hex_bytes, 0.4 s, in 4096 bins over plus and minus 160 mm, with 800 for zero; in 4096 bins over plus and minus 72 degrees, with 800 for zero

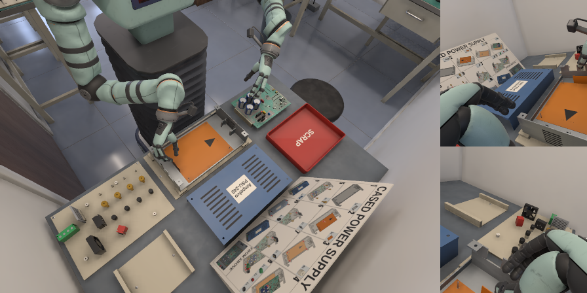R -96 650 312, 36 86 -35, -68 -2 -74, 12, tips 13 27 104, 18 52 105, 3 53 106. L 150 578 553, -45 86 -24, -15 19 97, 80, tips 13 7 104, 18 -84 106, 3 -86 105. Base. Camera 731, 7 88 48, 100 -8 0

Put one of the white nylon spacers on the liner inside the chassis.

86980D7538E7801676D8C8008008008008008007FF7EC8068037FE801800800800034800800800800800800800800800800800800
